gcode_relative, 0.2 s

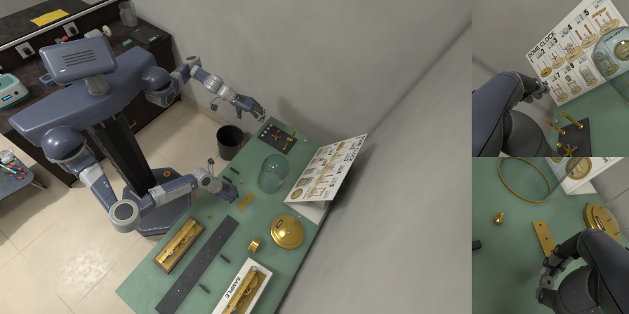R 547 113 55, 0 -1 -100, 82 57 0, 12, tips 16 32 124, 23 57 126, 7 61 125, -10 41 57, -22 41 52. L 439 419 257, 35 20 -91, -89 -21 -39, 96, tips 15 12 123, 21 -106 124, 4 -106 125, -13 -107 122, -28 -104 102. Base. Camera 780 -259 1108, -27 46 -85, 81 59 7

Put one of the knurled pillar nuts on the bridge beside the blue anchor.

T1 G91 G1 X-0.5 Y-0.8 Z1.2 A0.0 B0.0 C0.0 S0.0
